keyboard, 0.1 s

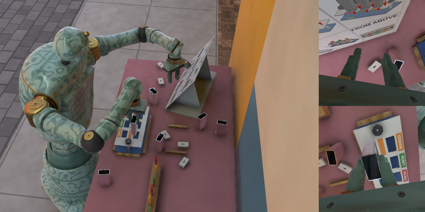R -103 1231 1132, -1 100 0, -98 -1 19, 25. L 89 1254 1456, 0 100 0, -78 0 -63, 38. Base. Camera 2244, 1 71 71, 100 -1 0

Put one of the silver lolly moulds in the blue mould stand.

R> d1 f8 w3 q1 x24
